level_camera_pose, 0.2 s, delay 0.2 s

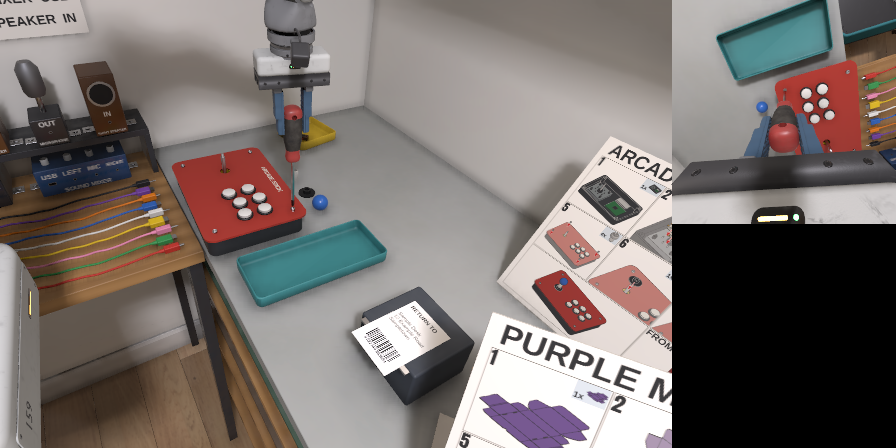R -55 323 651, 1 100 1, -95 1 -30, 31. Base. Camera 554, 4 63 77, 100 -6 0
R486581413501600501405501470031 B500500500

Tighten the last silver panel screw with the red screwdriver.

R486581413501600501465501406022
